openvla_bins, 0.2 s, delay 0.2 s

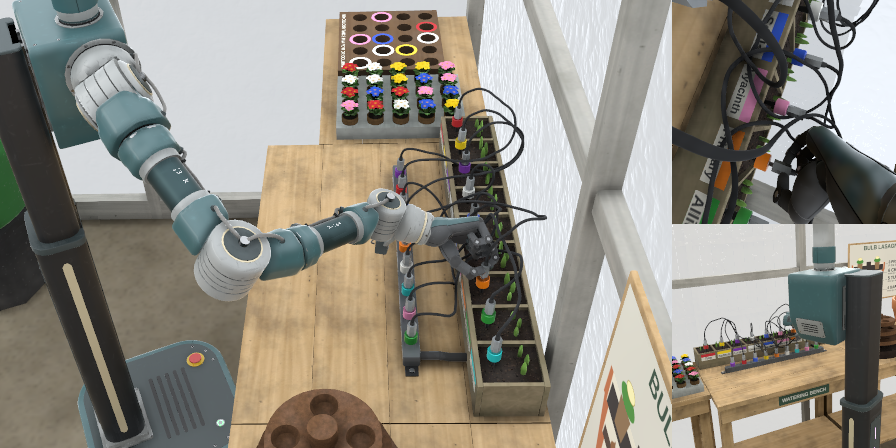R 276 85 1466, 63 74 -22, 73 -48 49, 2, tips 17 35 106, 18 58 108, 7 45 63, -10 43 55, -22 42 51. Base. Camera 1192, -3 -74 -67

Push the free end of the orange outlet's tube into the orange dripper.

126 129 130 150 113 141 0 128 128 128 128 128 128 128 128 128 128 128 128 128 128 128 128 128 128
